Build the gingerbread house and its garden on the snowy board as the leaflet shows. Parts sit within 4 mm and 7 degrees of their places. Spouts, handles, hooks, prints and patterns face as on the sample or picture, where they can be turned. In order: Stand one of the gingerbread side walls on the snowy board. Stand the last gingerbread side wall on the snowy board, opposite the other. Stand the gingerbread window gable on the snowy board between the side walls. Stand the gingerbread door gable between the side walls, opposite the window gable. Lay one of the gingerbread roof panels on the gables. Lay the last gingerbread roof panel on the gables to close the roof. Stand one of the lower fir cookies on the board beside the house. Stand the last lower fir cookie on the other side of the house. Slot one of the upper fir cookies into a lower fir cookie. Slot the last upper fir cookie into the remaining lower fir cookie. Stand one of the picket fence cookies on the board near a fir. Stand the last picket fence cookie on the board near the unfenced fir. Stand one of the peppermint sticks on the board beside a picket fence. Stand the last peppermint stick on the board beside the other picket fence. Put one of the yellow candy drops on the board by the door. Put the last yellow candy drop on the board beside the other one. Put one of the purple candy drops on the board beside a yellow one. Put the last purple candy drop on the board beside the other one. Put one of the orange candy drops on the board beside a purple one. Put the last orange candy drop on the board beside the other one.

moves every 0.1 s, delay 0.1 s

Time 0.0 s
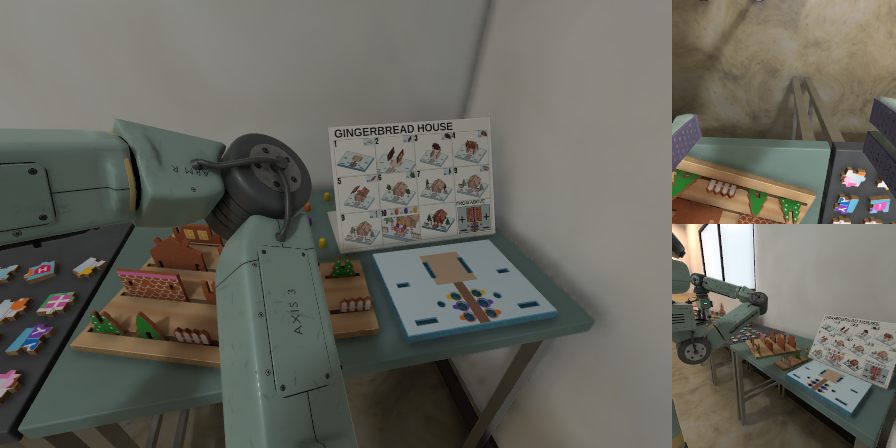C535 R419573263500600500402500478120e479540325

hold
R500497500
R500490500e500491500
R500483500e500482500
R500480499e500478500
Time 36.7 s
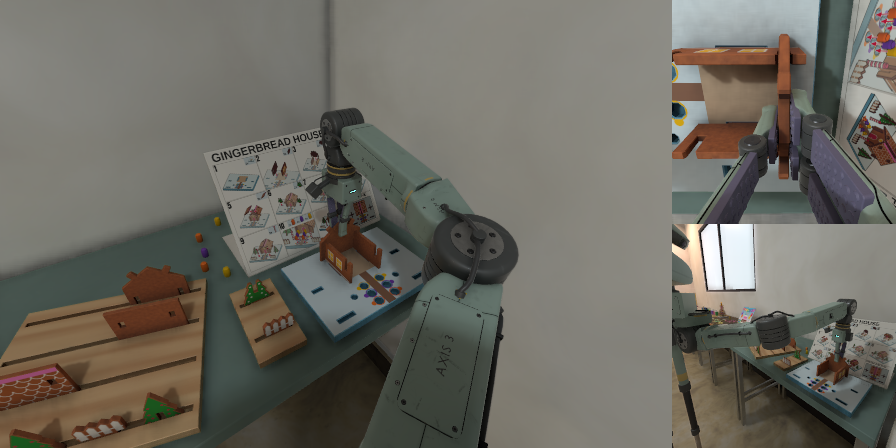C535 R504609403499600500443500582007e541564323

hold
hold
hold
hold
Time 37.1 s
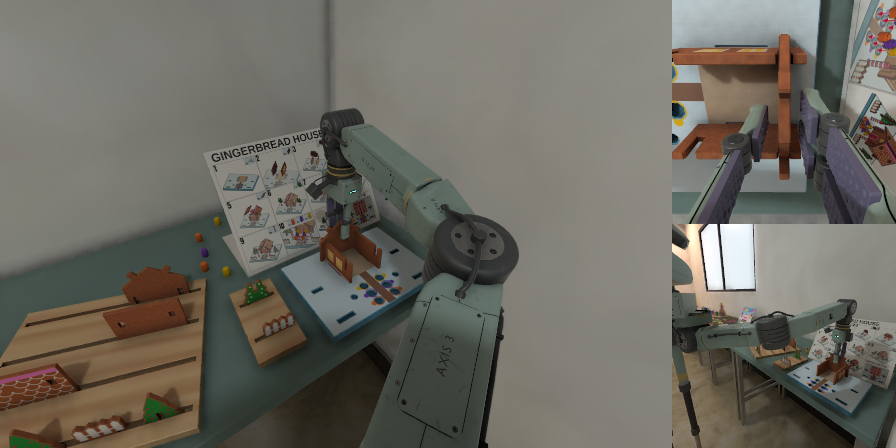C535 R504609403499600500443500582025e541565323

R500496500
R500489500
R499477499
R498464499
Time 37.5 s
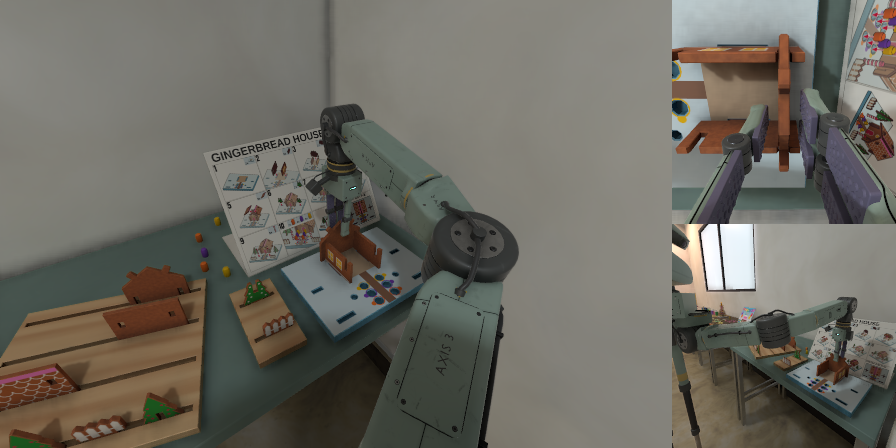C535 R504606403499600500443500582025e540563322

R490461496500501500500
R475468490500502500500
R462480486500503500500
R454489484500504500500
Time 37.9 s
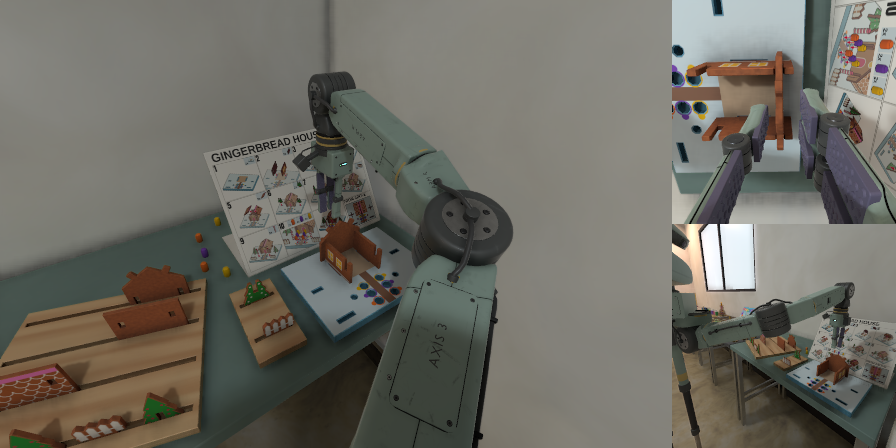C535 R496591400499600500445499584025e536556323

R451495482500504500500
R450498481500504500500
R452499482500505500500
R451500482500505500500
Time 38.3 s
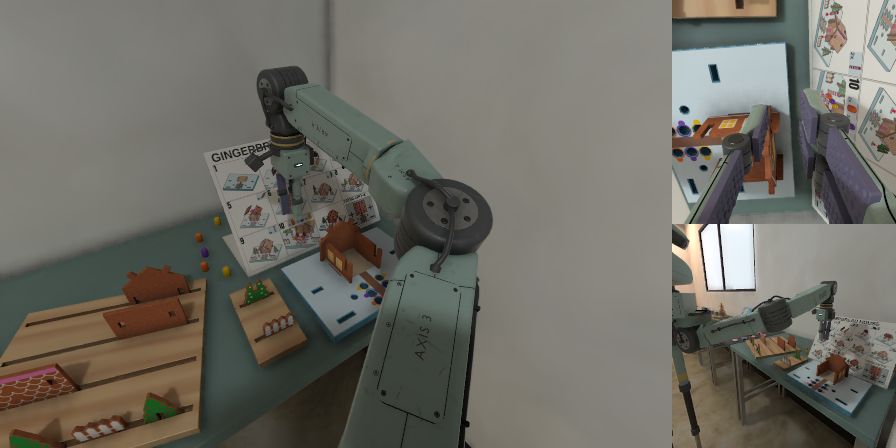C535 R475589393500600501451499587025e531553325

R451500482499504500500
R452500482499504501500
R451500481500505501500
R451500481500505500500
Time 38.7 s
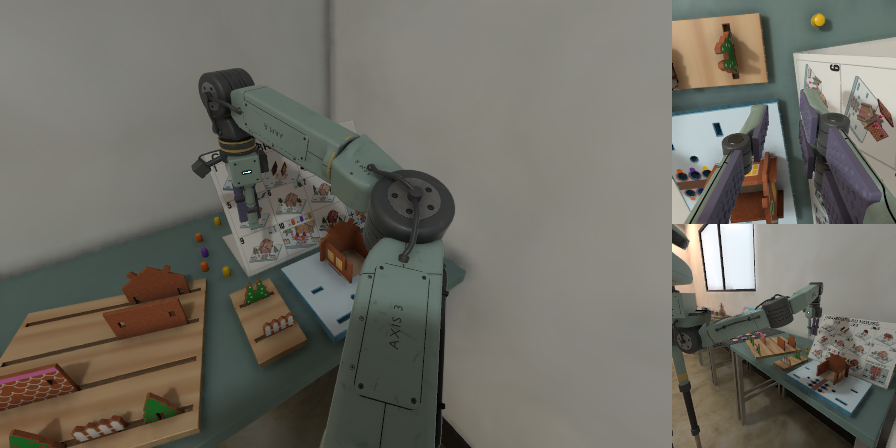C535 R454589385500600500457500590025e521552328

R451499482500505500500
R450499482500505500500
R450500482500504501500
R450501481500504501500
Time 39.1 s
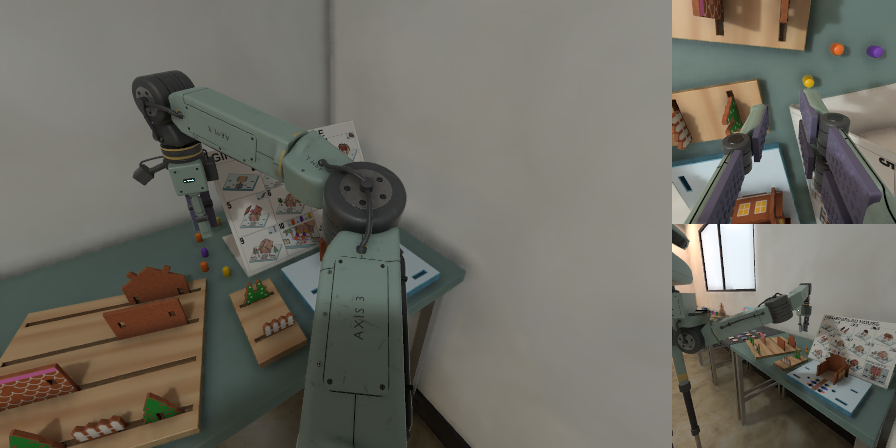C535 R432589377500600500464500593025e508550330

R452503482500504500500
R452506482500504500500
R459512485501503500500
R470519489501502501500
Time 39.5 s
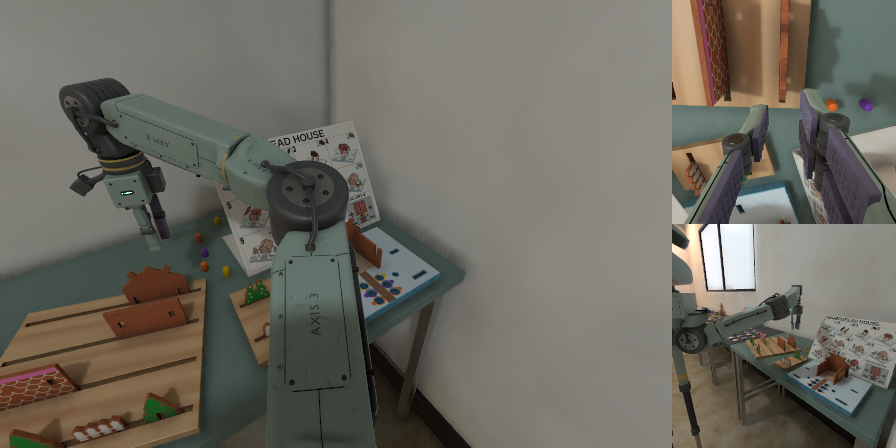C535 R411591369500600500469500595025e492550331

R482520493500501501500
R493516497
R498510499
hold
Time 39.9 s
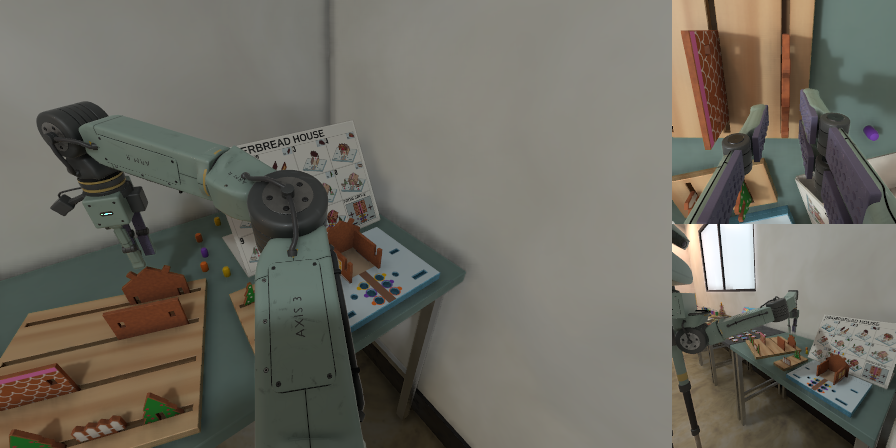C535 R404599367500600501470499596025e486554331

R501501501
hold
R500500500
R500503500
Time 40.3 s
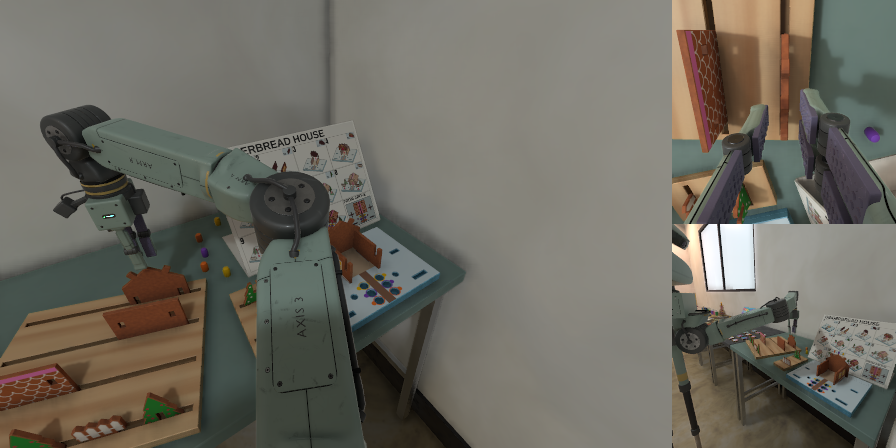C535 R404599367500600501471499596025e486554332

R500509501
R500515501
R500519500
R500520500
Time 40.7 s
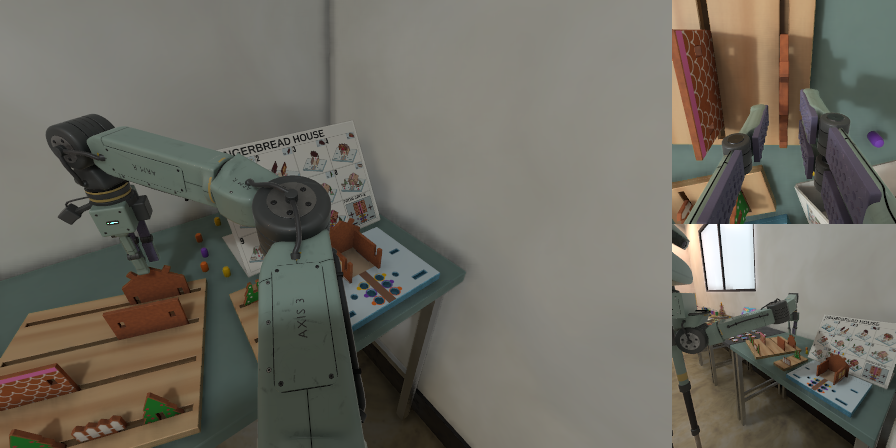C535 R404604367500600501471499596025e487556332

R500520501
R499517500
R500511500
R500506500
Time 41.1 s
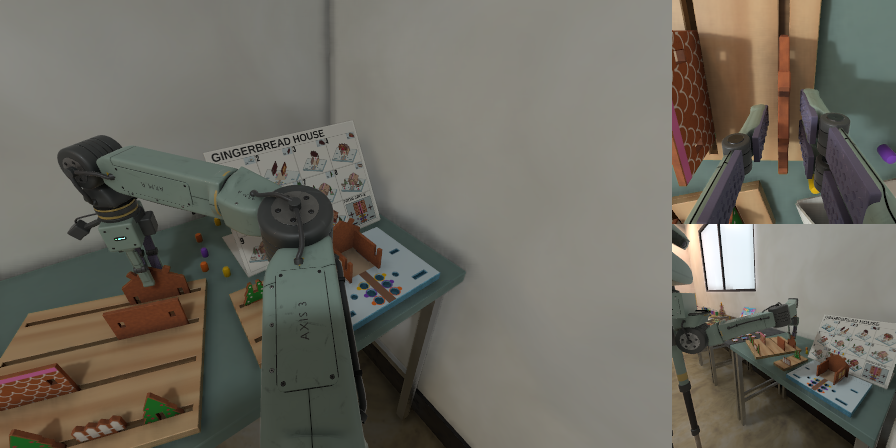C535 R404612367500600500470499596025e488560333

hold
R500500500
hold
hold
R500500500500501500475
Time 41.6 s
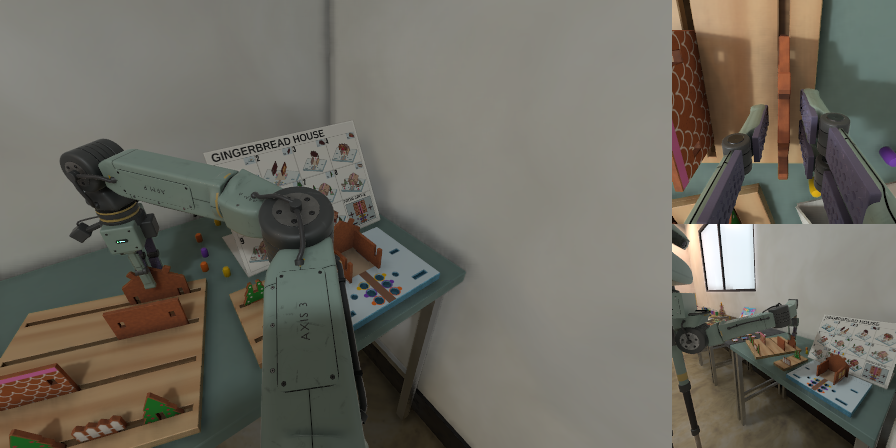C535 R404612367500600501471499596025e488561334

hold
R500500500500500500500
hold
hold
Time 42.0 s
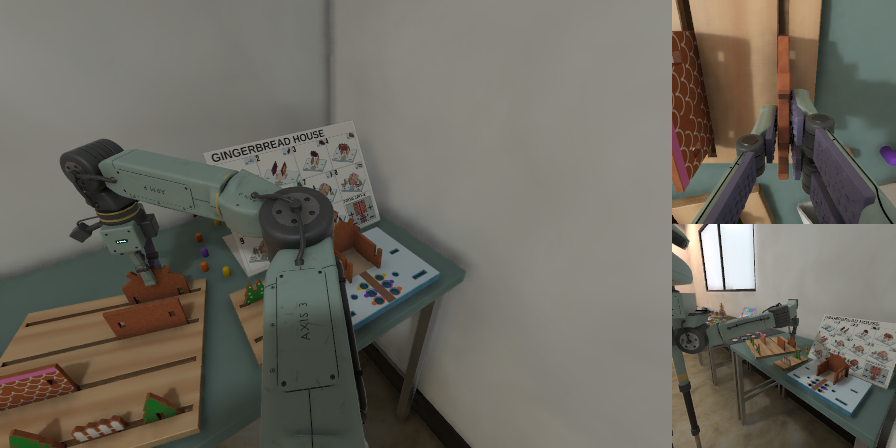C535 R404612367500600501471499596008e488561334

hold
hold
hold
R500496500
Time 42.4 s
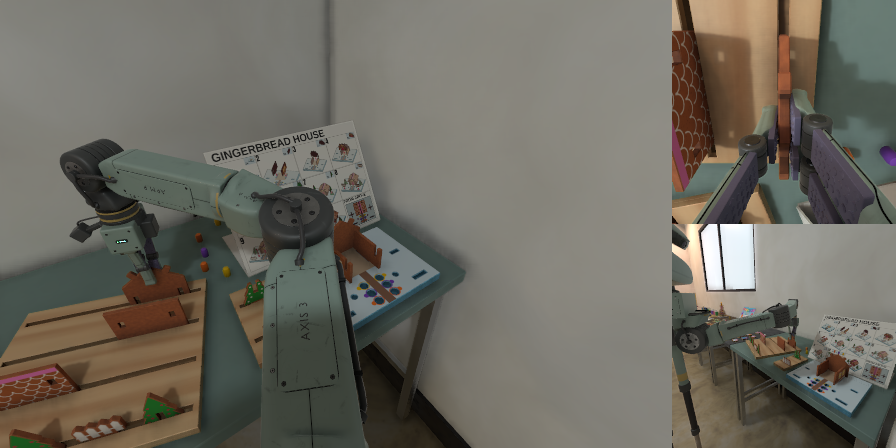C535 R404613367500600501471499596007e488561334

R500488500
R504477501500504500500
R512467502500511500500
R524466504500519500500
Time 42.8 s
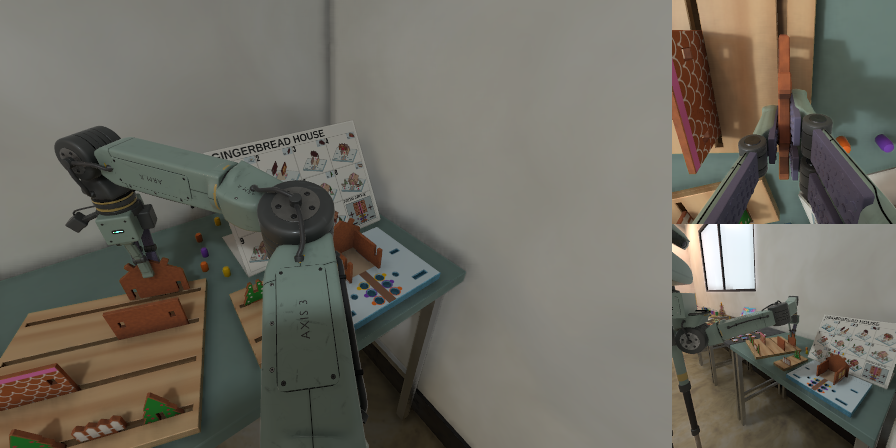C535 R405606368500600501475499597007e488558333

R538472507500526500500
R547481509499531500500
R551487509499533500500
R550491509499534500500
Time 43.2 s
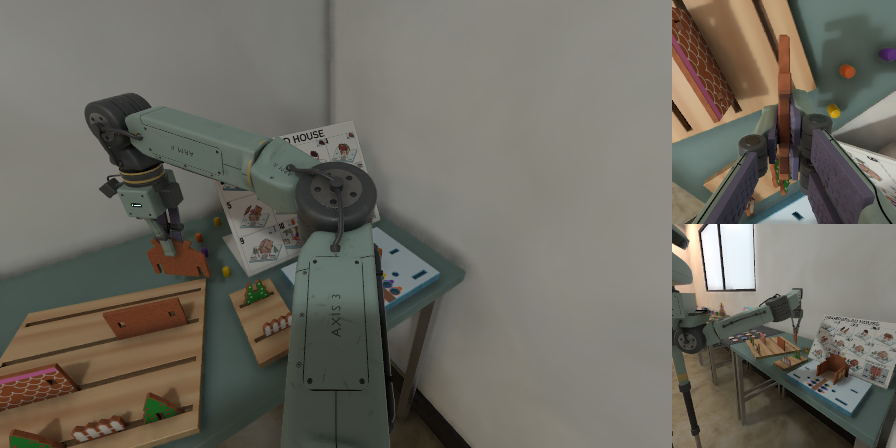C535 R422595371499600501516499599007e500551331

R548493508499535500500
R547493508499536499500
R546493508500536499500
R543492507500534500500
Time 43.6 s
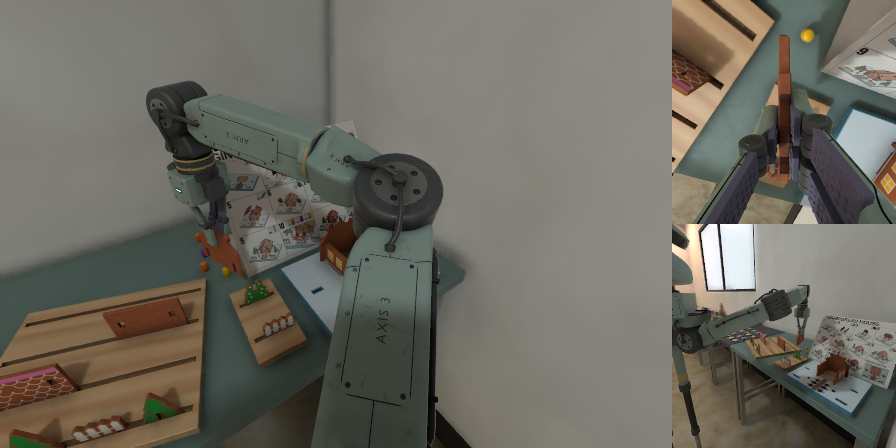C535 R443592374500600500563500577007e517547327

R543491507500535500500
R543491506499536500500e526494486
R543490506499536500500e525503490
R542490506500534499500e523503490
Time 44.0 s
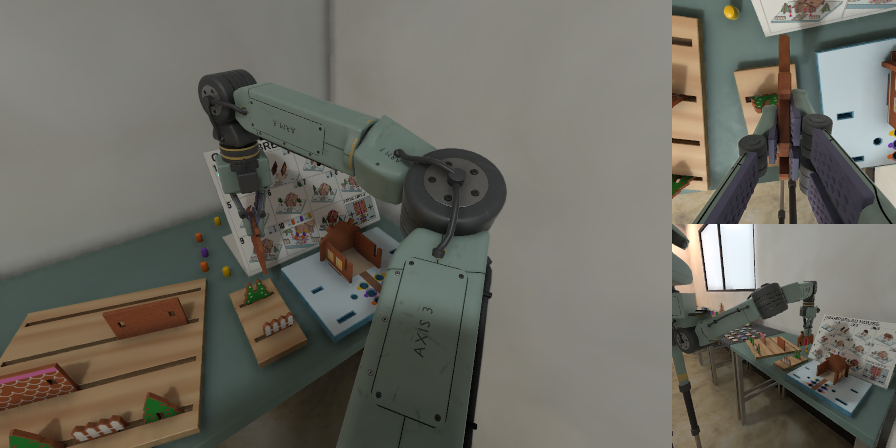C535 R462588377499600500594501534007e530543320

R544491507500535499500
R544492506500535500500
R547493507500535500500
R547495508499534500500
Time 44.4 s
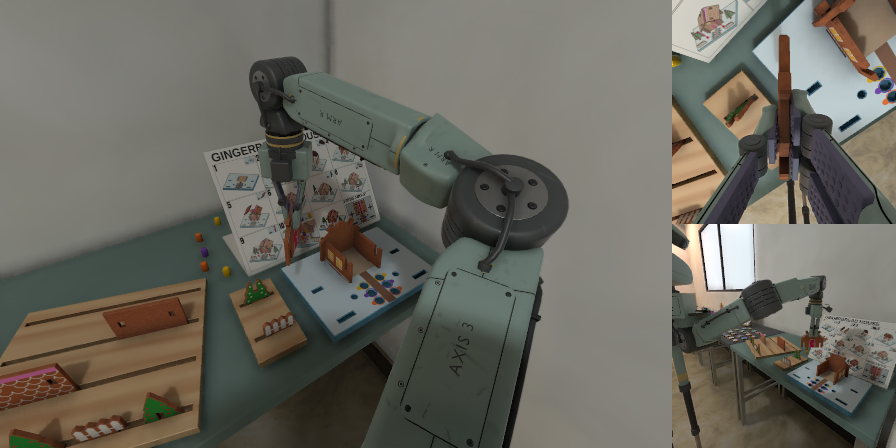C535 R481584379500600501598501482007e540542314

R549498509499535500500e519502487
R551502509500534499500e520510490
R551507510500531499500
R545513509500527500500
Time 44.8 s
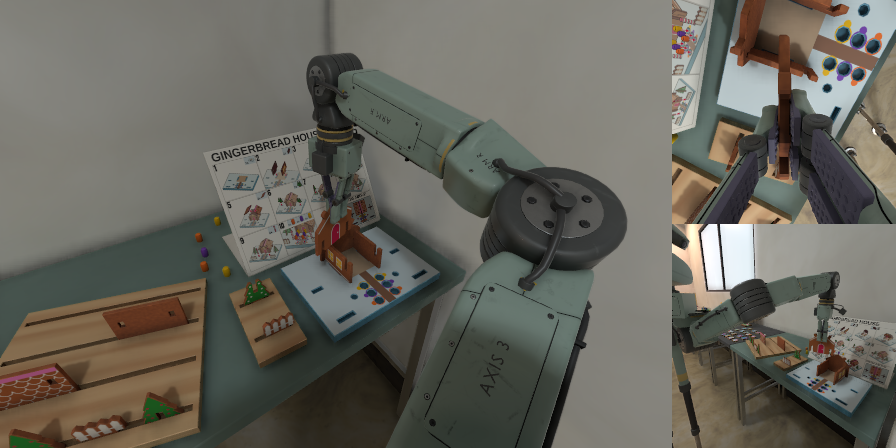C535 R503584383500600500576500436007e548542308

R533517507500520500500
R520518504500512499500
R508515502500506499500
R501510500
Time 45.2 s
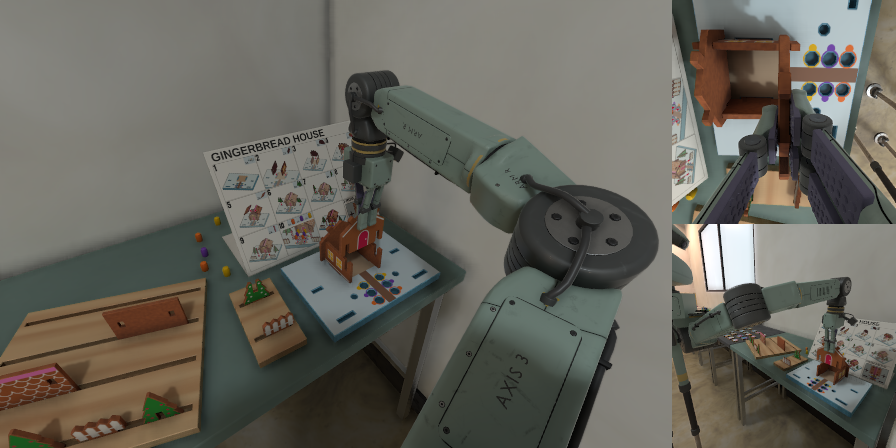C535 R516591385500600500557500418007e554545305

R499504500
hold
hold
R500501500
R500503500
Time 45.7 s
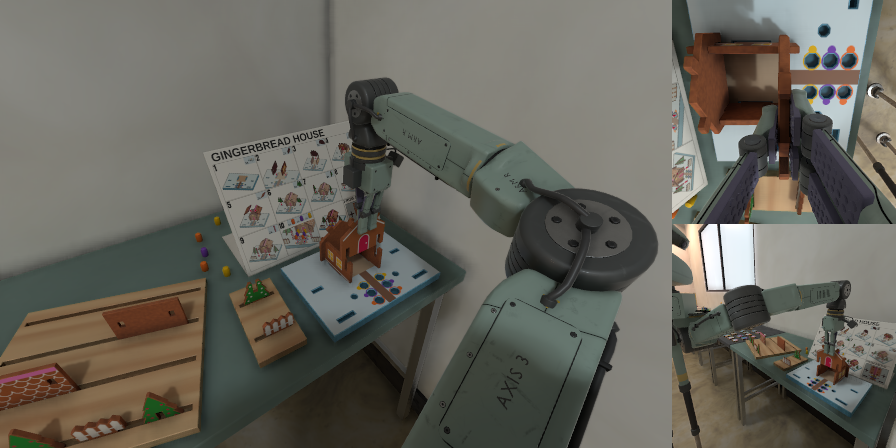C535 R516592385500600500556500417007e554546305

R500505500
R500507500500500499500
R501509500
R500510500
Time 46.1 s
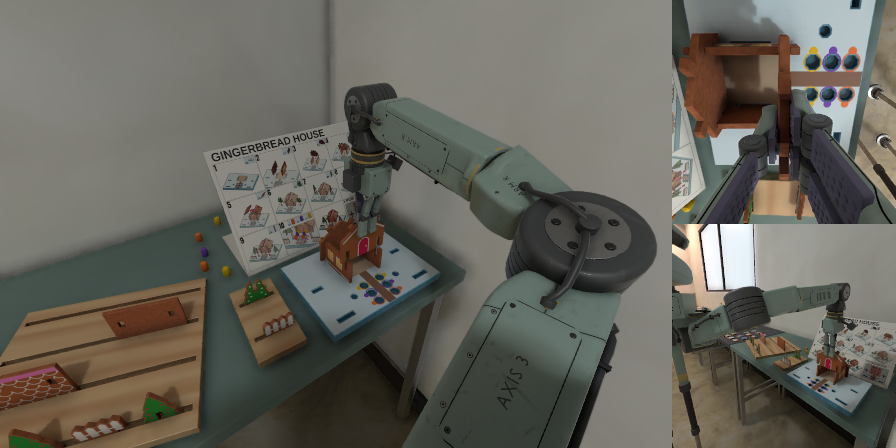C535 R516595385501600500556499417007e555547305

R500512500
R500513500
R500511500
R500509500
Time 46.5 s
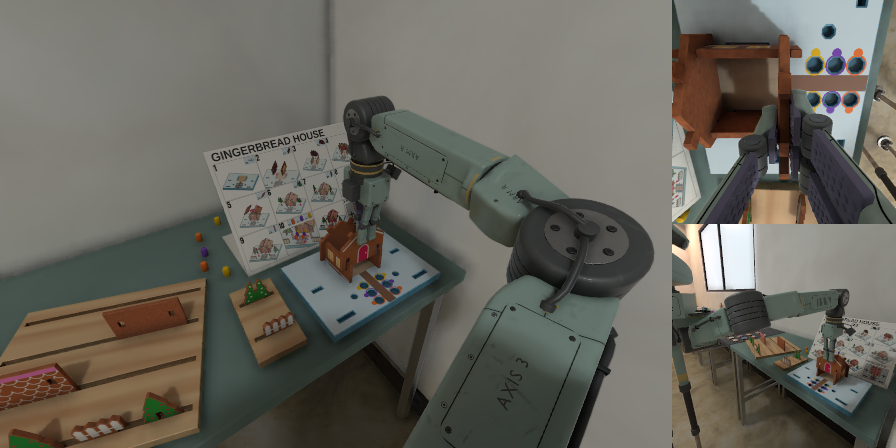C535 R516600386501600500556499417007e556549305

R500509500
R500511500
R500512500
R500513500
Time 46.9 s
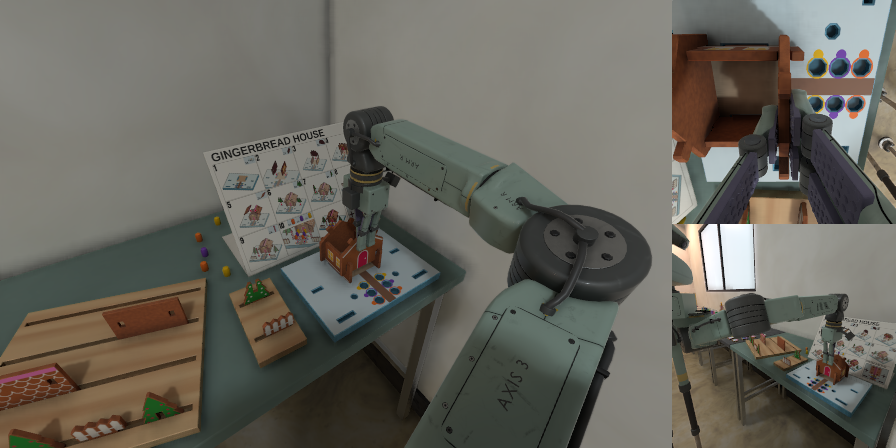C535 R516605386501600500556499417007e557551306

R500510500
R500507500
hold
R500501500
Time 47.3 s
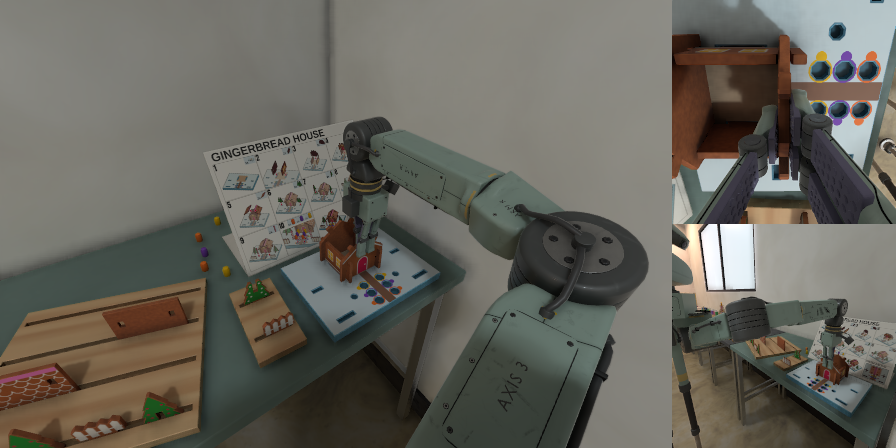C535 R516609386501600500556499417007e557553306

hold
hold
R500500500500500500518
hold
hold
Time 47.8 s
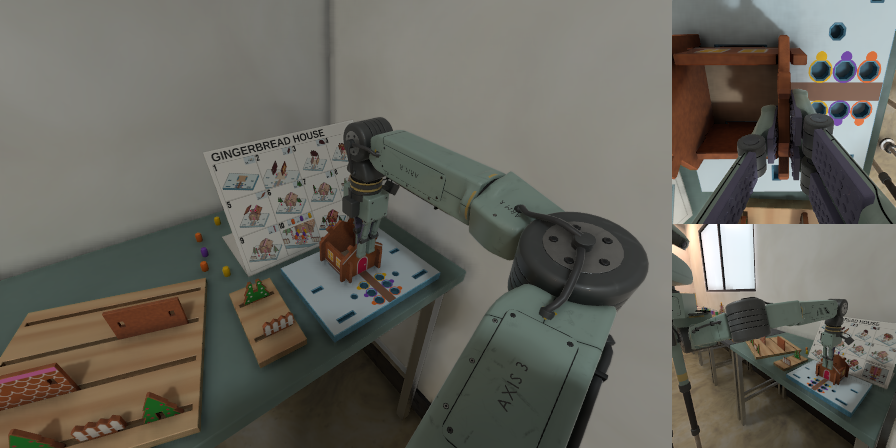C535 R516609386501600500556499417011e557553306

hold
hold
hold
R500496500
R500489500
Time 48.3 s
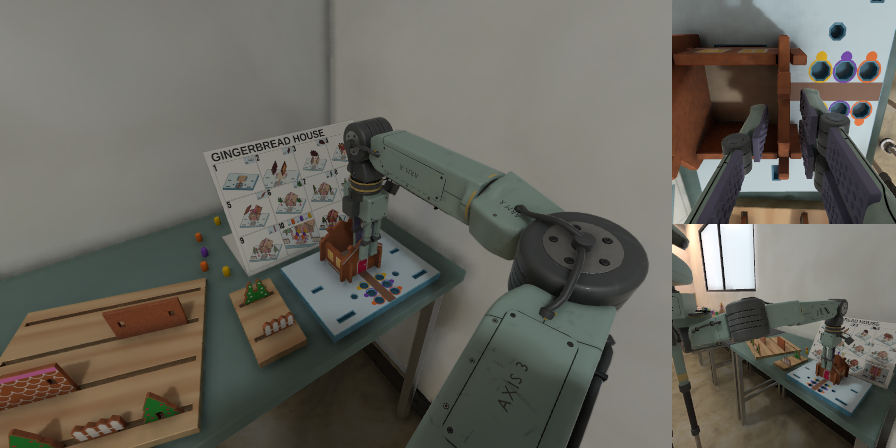C535 R516609386501600500556499417025e557553306

R499476500500498500500
R497463499500496500500
R487462494500490500500
R471470488500481500500
